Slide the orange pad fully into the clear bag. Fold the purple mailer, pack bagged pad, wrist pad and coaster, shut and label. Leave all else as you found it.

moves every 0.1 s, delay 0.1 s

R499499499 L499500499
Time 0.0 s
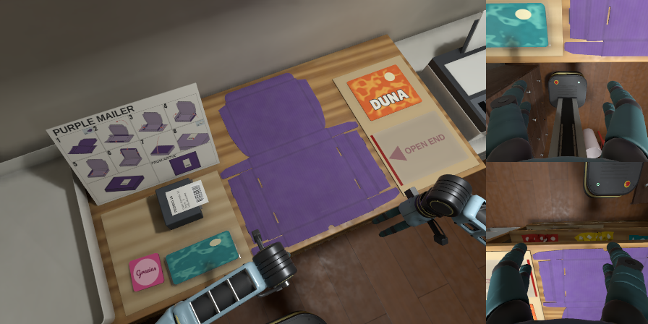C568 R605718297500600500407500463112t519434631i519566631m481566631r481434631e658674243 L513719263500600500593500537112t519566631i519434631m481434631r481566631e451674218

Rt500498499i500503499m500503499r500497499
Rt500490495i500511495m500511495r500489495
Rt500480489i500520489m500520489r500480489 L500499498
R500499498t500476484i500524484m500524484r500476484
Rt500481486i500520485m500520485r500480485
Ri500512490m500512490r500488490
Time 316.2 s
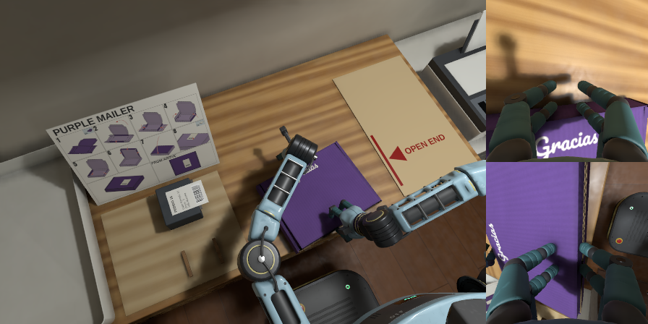C568 R570741301486596526545530416032t519477630i519525631m481526631r481480629e645664311 L539747355506594533587479545030t519523631i519477631m481477631r481523631e506693267

R496501507479500489500m500493498r500502500
R495502509485500492500t500501500i500492498m500491498r500503500
R494506510t500499500i500494498m500493498r500500501
R495506509496500498500r500499500
Rt500504499i500491498m500490498r500504499 Lm500501500
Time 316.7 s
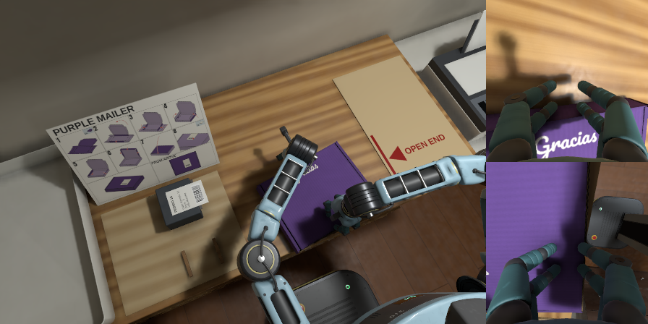C568 R568742304500600502547502412030t519478630i519524630m481525630r481482629e643670314 L539747355506594533587479545030t519523631i519477631m481477631r481523631e506693267

Rt500505500i500487498m500487498r500506499
R499501502t500506499i500485497m500484497r500507498 Lr500499500
Rt500504499i500484496m500483496r500506498
Rt500503499i500483495m500482495r500505498 Lm500502500
Rt500495502i500497500m500496500r500490503
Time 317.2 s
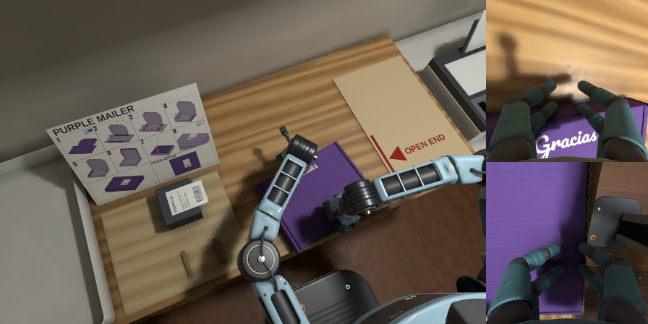C568 R568743304500600501548501412024t519484629i519524631m481525631r481489627e642671315 L539747355506594533587479545030t519523631i519477631m481477631r481523631e506693267

Rm500496500r500489504
R498498503i500497500m500495500 L502497497m500502500
R499487501t500497501i500495499m500493499 L502484499
R499474500i500493499m500491499r500497501 L501468500
R499462500m500490498 L500455502
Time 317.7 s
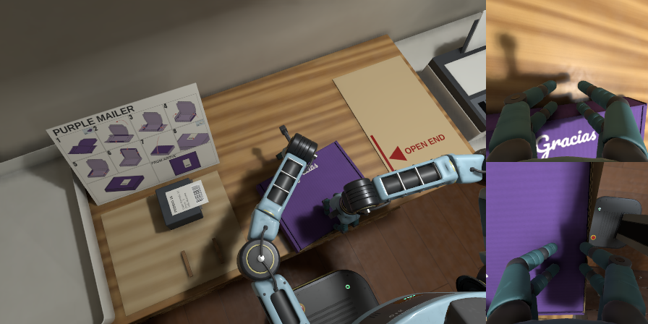C568 R568741305500600501547501412030t519479631i519525632m481528632r481479631e642671315 L539745356506594532587479545030t519523631i519477631m481477631r481523631e506693267

R500459499i500498500m500493499 L499451501500498500500
R497460499501499501500i500501500m500500499 L497455496499496499500m500499500
R491465499501495503500m500502500 L495460487498491499500i500501500m500501500
R475474500503487510500m500503500 L490469471496482498500t500496499i500508498m500508498r500492498
R459485500506478516500 L487477455495474496500t500496500i500504500m500504500r500496500
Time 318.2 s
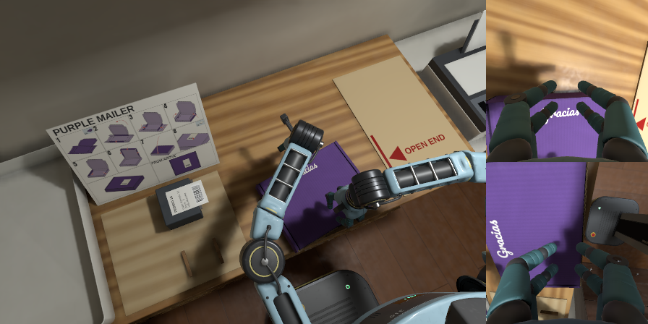C568 R566725305497600502550504413027t519478631i519521631m481520631r481478631e643666312 L538726354505595532583479551029t519523631i519478631m481478631r481523631e508685266

R446493501508472522500 L486483443494468495500t500496499i500507498m500506498r500494498
R440496501509469524500 L485487438493465495500t500491497i500514495m500514495r500486495e467485468
R439497502509468525500e486516505 L485488437491464495500t500499500i500502500m500502500r500499500
R440497502509467526500t500501500 L485488437491464495500t500495499i500508498m500508498r500492498
R440498502509467526500 L485488437491465495500t500501502i500496503m500496503r500503503
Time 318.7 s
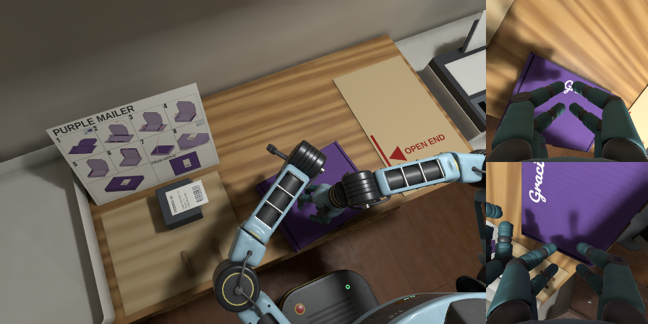C568 R542722306466594505575531442028t519478631i519522631m481522631r481478631e638669313 L532719330498597525549479585011t519516629i519489629m481489629r481512629e494678254

R439498502509468526500 L484488436491465495500t500499501i500499502m500499502r500500502
R435499506509468526500t500489503 L491486434490465494500t500499501m500494502
R500500500499499500500t501477507 L501500499500499501500t500501501i500497501m500492501r500503501
R501500500t501473507 L501500500m500491501
Rt501471506 Lm500490501
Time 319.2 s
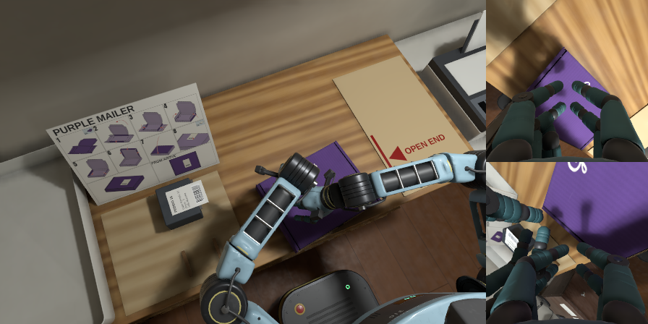C568 R533720305449586503578548460013t518492627i519522631m481522631r481478631e636673314 L526718321497598520530482594012t519515631i519487631m481491630r481513631e488677246

Rt501474504r500501500 Lm500489502
Rt501476503 Li500499500m500488502
R499498502t501477503 L504502497m500487503
R505498501t501477502 L496501498m500486503
R511498499500500499500t501478502 L487501500m500485503
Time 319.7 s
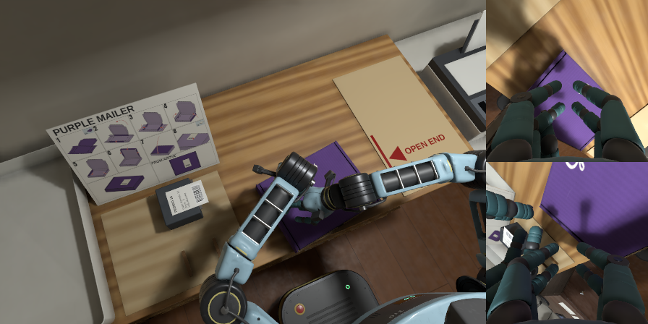C568 R533721304450586502579547460026t518480631i519522631m481522631r481479631e637673315 L525717321497598520530482594015t519516631i519485631m481489629r481515631e488677246

R515499497t501482501 L480500501m500486503
R516500495t500493500 L474499500501497501500
R512500495t499512499 L467498487497487499500m500503500
R508500497t499517499 L460498472493476497500m500508499
R504500498t500515499 L456497459490467495500m500509499
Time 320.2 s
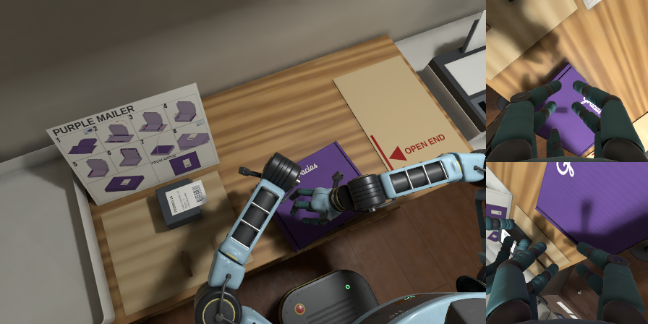C568 R539720303450587502579546460039t519467632i519522631m481522631r481479631e641673315 L514717320496598518522483596015t519516631i519484631m481477632r481515631e485678243

Rt500508499 L455497453489464495500t500499500i500501500m500507499r500499500
L459498449489465495500t500496499i500505499m500506498r500495499
L465499446490468496500t500499500i500501500m500502499r500499500
L475500442493475497500t500495498i500507497m500508497r500493497
R500499499500499500500t500501500i500499500r500501500 L484500437496483499500t500497500i500502500m500503500r500498500
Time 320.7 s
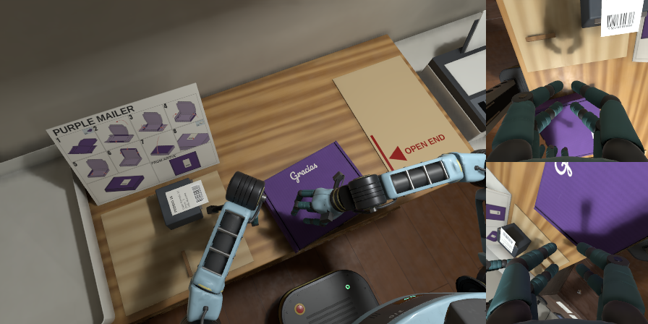C568 R539721303451587502579546460028t519478631i519522631m481522631r481479631e642673315 L497717299498600503473497596010t519514631i519487631m481486631r481513631e477680228

R493499500501496503500t500504499i500494498m500495499r500507498 L491500434497489500500t500495498i500508497m500507497r500492497
R484500502502492506500t500501500i500499500m500501500r500501500 L496501432498492500500t500498501i500501501m500501501r500499501
R471500504503487510500m500499500r500499500 L498501432498492500500t500497501i500502501m500502501r500498501
R461501506504484513500m500501501 L498502433498492499500
R455500506505481515500 L499501441499493499500t500496500i500502501m500502501r500498501
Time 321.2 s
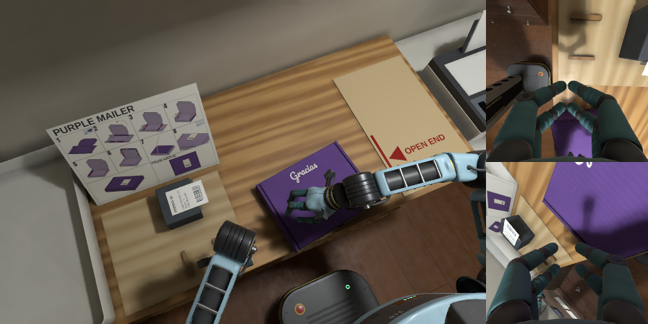C568 R532720304445583498580552470024t519480631i519520631m481521631r481481631e639675316 L492717271499600501457498590001t519508631i519492630m481491630r481508630e472687205

R452500506506480516500 L500501453499495500500t500496500i500503501m500504501r500497501
R452500507506480517500 L501500471i500504500r500497500
R451500507506480517500 L501500486498499500500t500496499i500506498m500505498r500495498
R451501508506480517500 Lt500495498i500507497m500506497r500494497
R451501508506479517500
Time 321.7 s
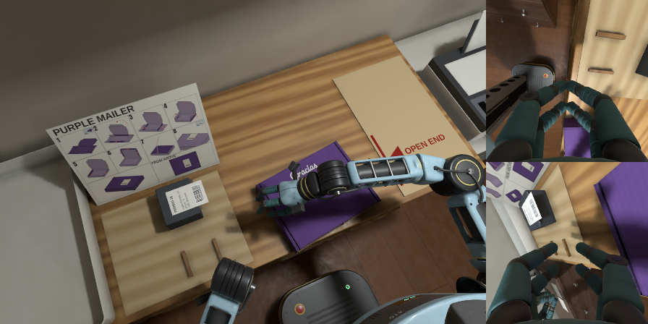C568 R511721306430570485571570497025t519479631i519520631m481521631r481480631e627687316 L492718256499600501452499588000t519506632i519493632m481493631r481506631e474694189

R450500507506479518500
R453500506505481517500
R468501504504487512500
R484501502502494507500 Lt500496498i500506497m500505498r500495498
R496500500 Li500505497
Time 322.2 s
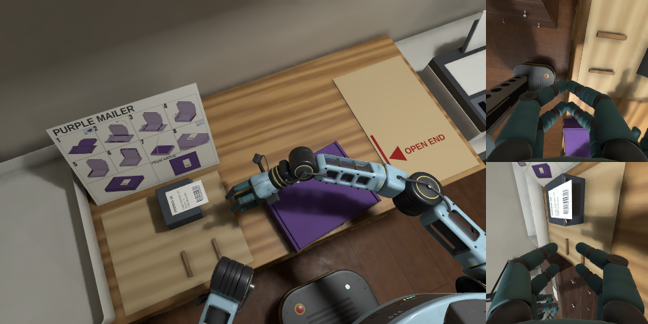C568 R492721309424557470553582519025t519479631i519520631m481521631r481480631e609699308 L492718256499600500452500588000t519505631i519493631m481494631r481506631e474694189

Lt500497498
Lm500504498
Li500505498r500496498
B504502500
B514506500
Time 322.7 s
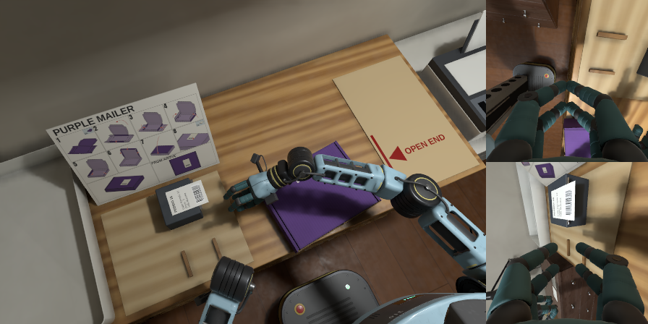C568 R491721309423556470552583520025t519479631i519520631m481521631r481480631e608700307 L492718256499600500452500588000t519505631i519493631m481493631r481506631e474694189

B527512500
B538516500
Lt500498499 B542518500
Li500504498 B539517500
Lm500504498 B529513499
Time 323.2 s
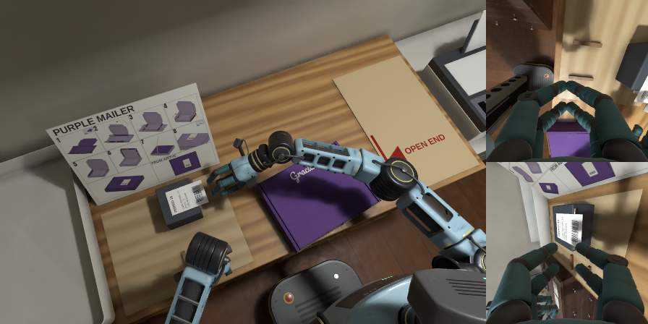C568 R477722323423556470552583520025t519479631i519520631m481521631r481480631e596700318 L478718270499600499452500588000t519506631i519493631m481493631r481506631e462694201

B515507500
hold
hold
hold
hold
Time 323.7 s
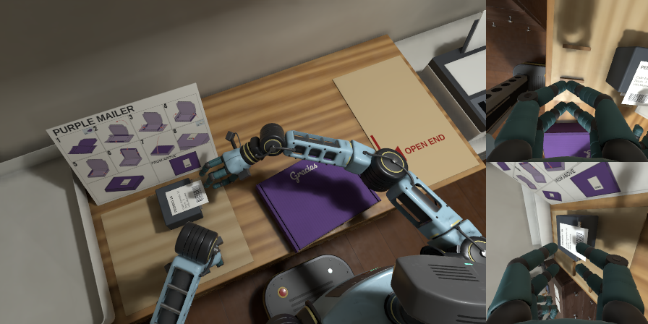C568 R474720326422555470552583520025t519479631i519520631m481521631r481480631e590700325 L474717273499600500452499588000t519506631i519493631m481493631r481506631e456694206

hold
Lm500503498r500497498
Lt500498499
hold
hold
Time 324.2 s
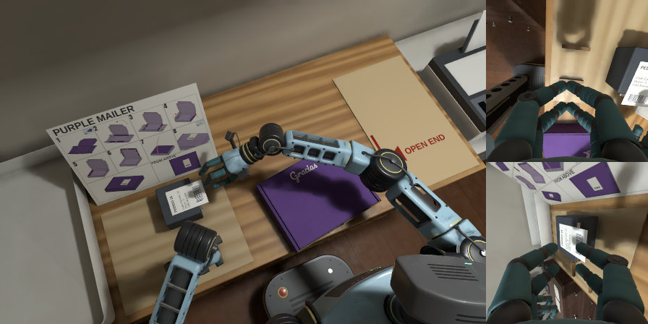C568 R473721326422555470552583520025t519479631i519520631m481521631r481480631e590700324 L474718273499600500452500588000t519506631i519493631m481493630r481506630e456694207

hold
hold
hold
R503517498500500501500m500499500
R504533496
R499538494 Lt500498499
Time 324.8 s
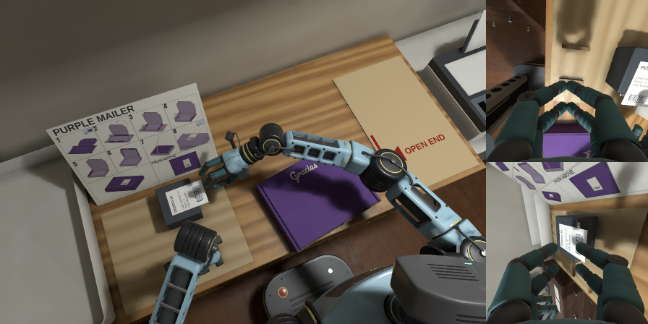C568 R473722326422555470552583520025t519479631i519520631m481521631r481480631e590701324 L474718273499600500452500588000t519506631i519493631m481493630r481506630e456694207

R493531493
R488521492
R487514492
R488508493500500501500 Li500503499
R490504494
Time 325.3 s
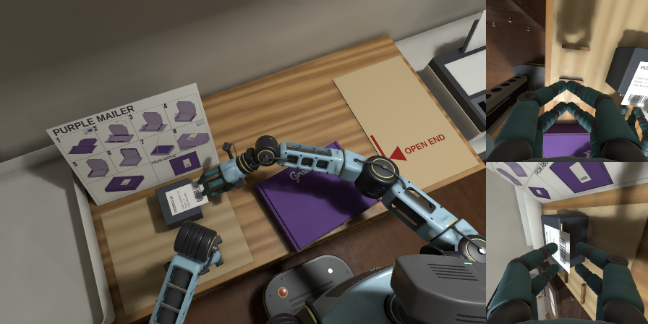C568 R470735324422555469551584520025t519479631i519520631m481520631r481480631e587707322 L474718273499600500452500588000t519506631i519493631m481493630r481506630e456694207

R494502496
Li500503498
hold
hold
Rt500505500i500495500m500495500r500505500
hold
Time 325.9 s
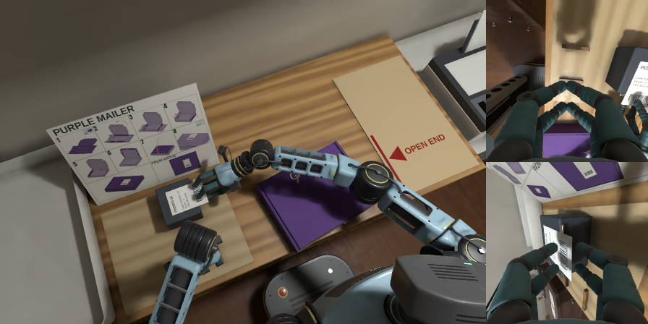C568 R467736322422554469550584520025t519479631i519520631m481520631r481480631e584708319 L474718274499600500452500588000t519506631i519493630m481493630r481506630e456694207

Rt500505500i500495500m500494500
Rt500505500i500495500m500495500r500505500
Rt500501499i500498499m500498499r500502499
Rt500505498i500493497m500492497r500507497
Rt500501499i500498499m500497499r500502499
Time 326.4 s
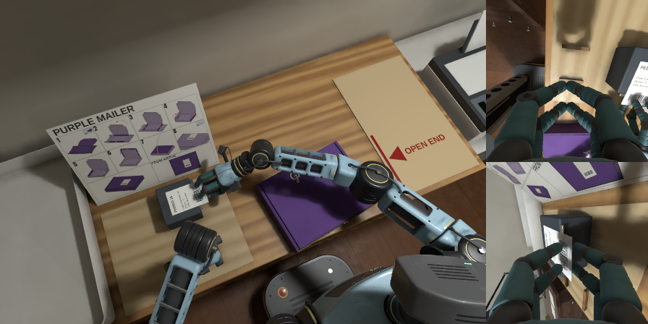C568 R467736322422554469550584520011t519486631i519514631m481513631r481486631e584708319 L474718274499600500452500588000t519506630i519493630m481493630r481506630e456694207

Rt500505499i500494498m500493498r500506498
R501499499t500502502i500499502m500498502r500501502
Ri500499502
Rt500502501i500499502m500498501r500501502
Rt500505500i500496501m500496501r500503501
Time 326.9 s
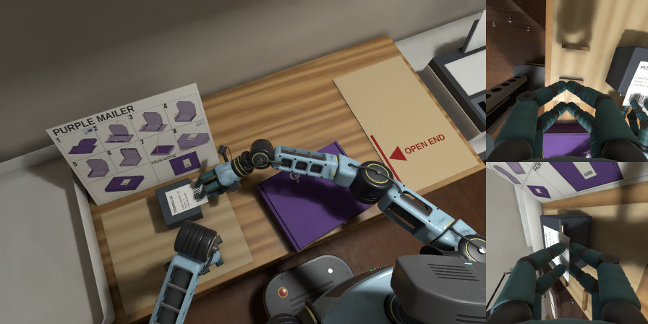C568 R467736323422554469550584520003t519490631i519510630m481508631r481490630e584708319 L474718274499600500452500588000t519506630i519493630m481493630r481506630e456694207

Rt500506500i500495500m500496500r500505500
Rt500502499i500497499m500497499r500502499
Rt500505497i500491495m500490494r500508496
Rt500508495i500486492m500484491r500513493
Rt500510495i500485492m500483491r500515492
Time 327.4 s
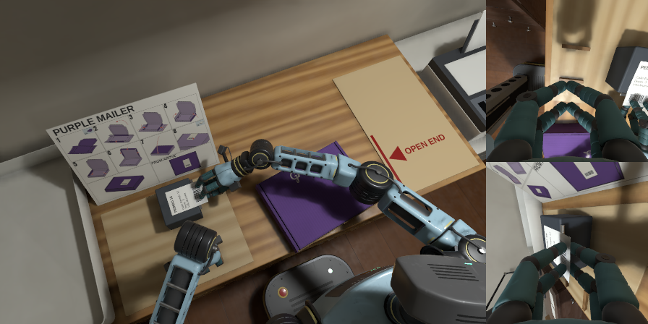C568 R467736322422554469550584520000t519492631i519507631m481507632r481492631e584708318 L474718274499600500452500588000t519506630i519493630m481493630r481506630e456694207

Ri500487493m500485492
Rr500514493
hold
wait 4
R503495500
R503490500
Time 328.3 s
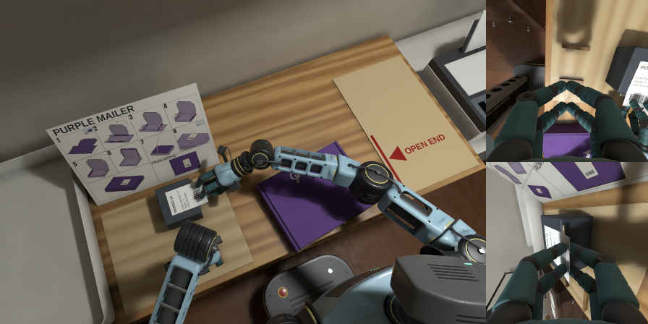C568 R467736322421554469550584520000t519493630i519506630m481506631r481493630e584708318 L474718273499600500452500588000t519506630i519493630m481493630r481506630e456694207

R503485500
R503482500
R502479500
R501476499
R499473498
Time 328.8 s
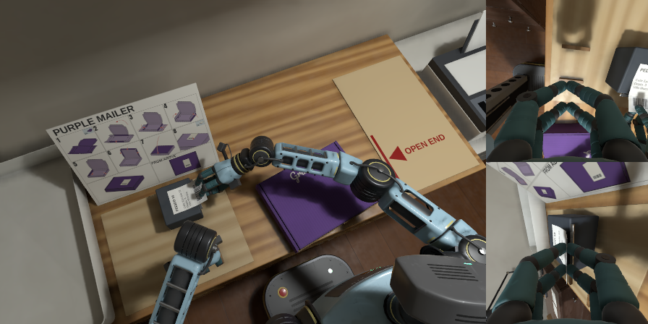C568 R467730323422554470550584520000t519494630i519505630m481504630r481493630e584705319 L474718274499600500452500588000t519506630i519493630m481493630r481506630e456694207

R499469498
R499466498
R499467498 Li500504499
R500477498
R501488498
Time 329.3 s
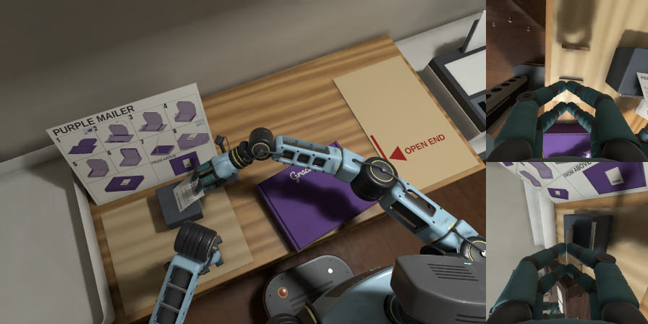C568 R466718322422554469551584520000t519494630i519505630m481504630r481493630e582698317 L474718274499600500452500588000t519506630i519493630m481493630r481506630e456694207

hold
hold
hold
R515498503501508500500
R529498504501515500500
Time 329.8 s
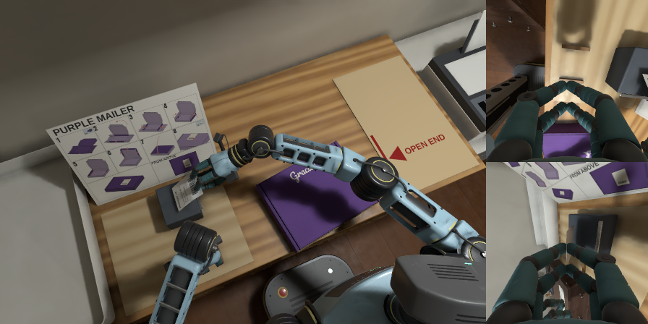C568 R466715322422554469550584520000t519494630i519505630m481504630r481493630e582696317 L474718274499600500452500588000t519506630i519493631m481493630r481506630e456694207

R542499505500520501500i500489495
R553501504500525501500
R561502504500529501500
R567502504499532501500
R570502505499533501500 L501499500
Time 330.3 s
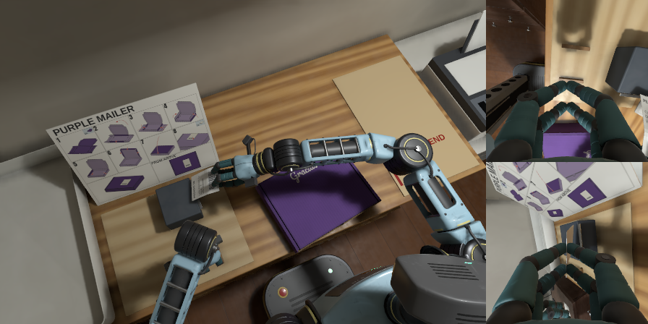C568 R482715325416554496554584505000t519494630i519506630m481504630r481493630e605687332 L474718274499600500452500588000t519506630i519493631m481493630r481506630e456694207

R570501506499535501500 L508498515
R569499508500536502500 L517497535
R568498509501536502500 L524497552500499500500
R567498510501537502500e522492500 L528496560
R567498509501537501500e515488497 L529496562
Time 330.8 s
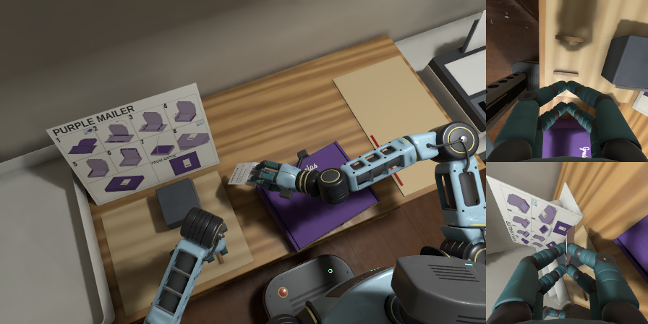C568 R511716328423552537547585478000t519494630i519506630m481504630r481493630e625679335 L478717283499600499452500588000t519506630i519493631m481493630r481506630e454690216

R566499509501537501500e509487496 L529496562501499500500i500503498
R562499508501534501500e506489496 L529496562
R554499508501530500500 L530496563502499500500
R538499506501521500500 L530496563
R521499503501512499500 L530496563502499500500
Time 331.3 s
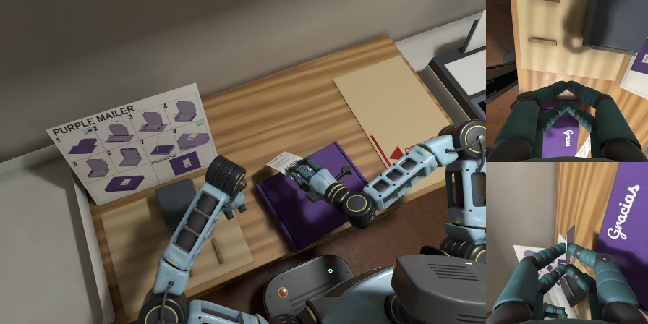C568 R538715333448550569529587459000t519494630i519506630m481504630r481493630e631675334 L489715309500600498451501587000t519506630i519493630m481493630r481506630e458681244

R508499501 L529496563e534488555
L528496561502499500500
R501499500500501500500 L522497545
L513498525
hold
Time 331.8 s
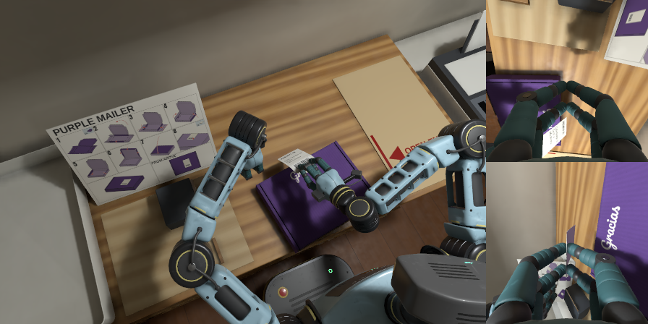C568 R543715334456550575525587457000t519494630i519506630m481504630r481493630e630674333 L501714335500600498450501586000t519506630i519493630m481493630r481506630e472676267

L501499501
hold
hold
hold
hold
R500500499
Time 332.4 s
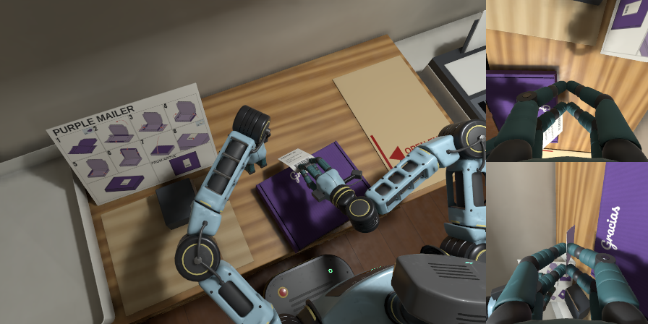C568 R543715334456550575525587457000t519494630i519506630m481504630r481493630e631674333 L502714337500600500450500586000t519506630i519493630m481493630r481506630e474676268

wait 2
R500500499
hold
Rr500515493
hold
B497499500
Li500504499 B488496499
B473491499
B460487498
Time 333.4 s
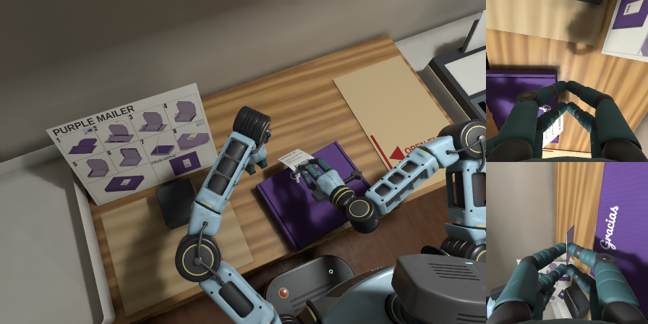C568 R544716333456550575525586457000t519494630i519506630m481504630r481493630e632674332 L503715336500600500450500586000t519506630i519493630m481493630r481506630e475676267

B452484498
B451483497
B457485498
B468490499
B484495499
